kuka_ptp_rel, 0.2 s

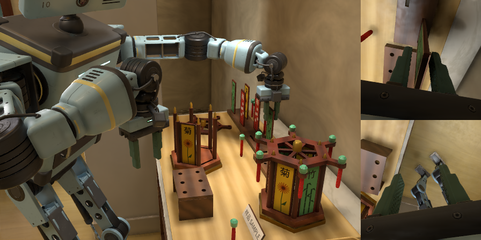R joints 109 50 -75 121 95 -103 99, 411 -218 266, 0 0 -100, -48 -88 1, 52. L joints 111 34 -102 47 -82 82 -51, 644 379 154, -1 0 -100, 89 45 -1, 26. Torso joints 451. Base. Camera 744 -874 683, -32 86 -40, 94 34 -3

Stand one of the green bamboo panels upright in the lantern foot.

R: PTP_REL {A1 0.00, A2 -0.06, A3 -0.02, A4 -0.08, A5 -0.02, A6 0.00, A7 -0.03}
L: PTP_REL {A1 -0.04, A2 -0.13, A3 0.01, A4 -0.29, A5 0.05, A6 0.06, A7 -0.16}
